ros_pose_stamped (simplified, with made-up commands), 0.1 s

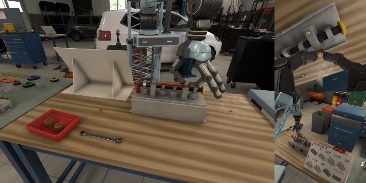R 768 -22 162, -1 -2 -100, 80 59 -2, 12, tips 0 -19 158, 30 125 157, 0 17 160, -30 124 157. Base. Camera 1221 -312 394, -87 16 -47, 18 98 0
pose: {position: {x: 0.7682, y: -0.0215, z: 0.1615}, orientation: {x: 0.450, y: 0.893, z: -0.010, w: 0.001}}
gripper: {position: 0.0124}
thumb: {thumb_x: 0.0000, thumb_y: -0.0189, thumb_z: 0.1575}
index: {index_x: 0.0303, index_y: 0.1248, index_z: 0.1566}
middle: {middle_x: 0.0000, middle_y: 0.0167, middle_z: 0.1595}
ring: {ring_x: -0.0303, ring_y: 0.1244, ring_z: 0.1569}
base: {forward: 0.0000, left: 0.0000, turn_left: 0.000}

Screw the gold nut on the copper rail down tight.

pose: {position: {x: 0.7681, y: -0.0213, z: 0.1615}, orientation: {x: 0.451, y: 0.892, z: -0.010, w: 0.000}}
gripper: {position: 0.0063}
thumb: {thumb_x: 0.0000, thumb_y: -0.0149, thumb_z: 0.1575}
index: {index_x: 0.0303, index_y: 0.1250, index_z: 0.1564}
middle: {middle_x: 0.0000, middle_y: 0.0127, middle_z: 0.1595}
ring: {ring_x: -0.0303, ring_y: 0.1245, ring_z: 0.1568}
base: {forward: 0.0002, left: 0.0000, turn_left: 0.000}
